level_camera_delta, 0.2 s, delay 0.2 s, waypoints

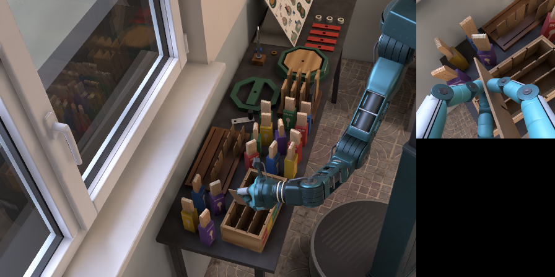R -5 1321 977, -52 72 46, 84 53 12, 1, tips 0 -9 150, 10 6 152, -5 3 151. Base. Camera 1527, -7 73 68, 100 9 0

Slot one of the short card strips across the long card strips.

R502531490511484537499t500506497i487493492m511494493 B500500500
